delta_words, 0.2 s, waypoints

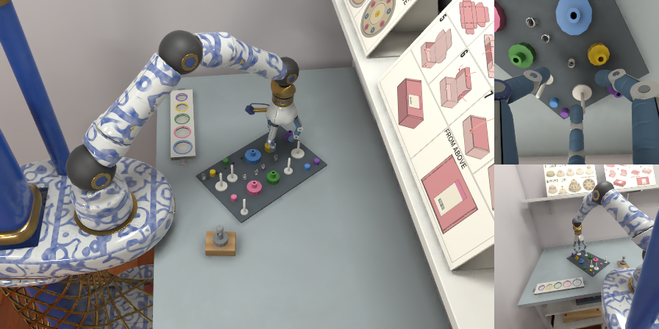R 98 1128 1072, -1 100 -1, 48 1 88, 57, tips 0 -43 147, 29 17 147, -29 17 147. Base. Camera 1220, 0 76 65, 100 0 0

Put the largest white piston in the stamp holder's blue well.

R right 45 down 4 away 8 ccw 2 tipright 1 close 26t500519499i490494500m510494499 B500500500
